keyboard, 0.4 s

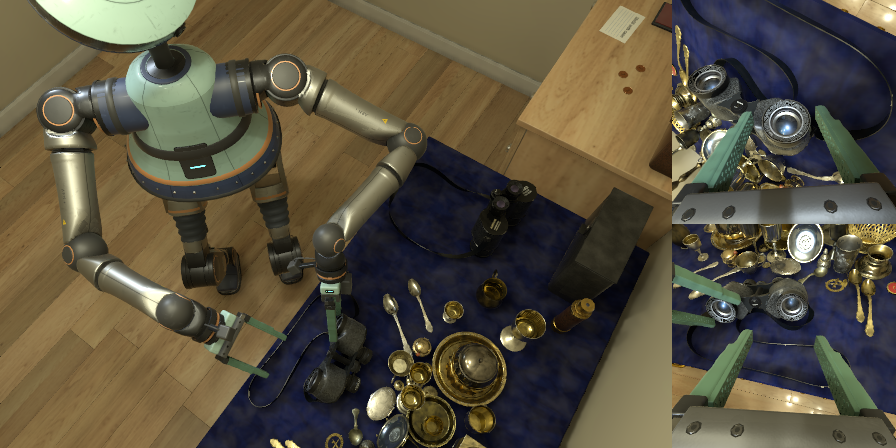R -160 1086 231, 72 67 -21, -43 18 -88, 72. L -27 1145 313, 4 85 -52, 11 51 85, 72. Camera 1205, -2 90 44, 100 2 0

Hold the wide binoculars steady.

R> z8 L> a1 r42 w24 z8
